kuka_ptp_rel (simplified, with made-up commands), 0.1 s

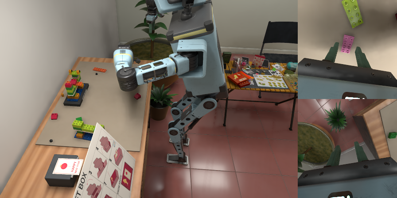R joints 112 70 -71 134 104 -104 77, 338 -297 202, 0 0 -100, 19 98 0, 39. L joints 104 36 -91 113 81 -87 77, 434 134 55, 1 0 -100, 1 100 0, 47. Torso joints 445. Base. Camera 77 1271 963, 13 -72 -68, -98 -18 1

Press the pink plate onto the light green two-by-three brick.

L: PTP_REL {A1 -0.33, A2 0.09, A3 -0.17, A4 -0.19, A5 -0.37, A6 0.27, A7 -0.23}
